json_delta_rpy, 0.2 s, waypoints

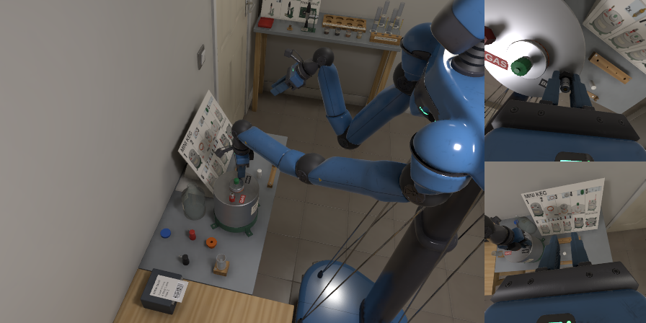R 509 -364 461, 71 4 -71, 5 -100 -1, 24. L 587 -133 209, 0 0 -100, 35 -94 0, 23. Base. Camera 375 863 1355, 14 -67 -73, -97 -23 2

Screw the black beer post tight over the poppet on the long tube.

{"right": {"position": {"x": 0.5, "y": 0.8, "z": 0.4}, "rotation": {"roll": -0.4, "pitch": -0.5, "yaw": 0.4}}, "left": {"position": {"x": 0.1, "y": 0.2, "z": 0.0}, "rotation": {"roll": -0.1, "pitch": 0.1, "yaw": -0.3}, "grip": 0.12}, "base": {"forward": -0.2, "left": 0.4, "turn_left": 0.0}}
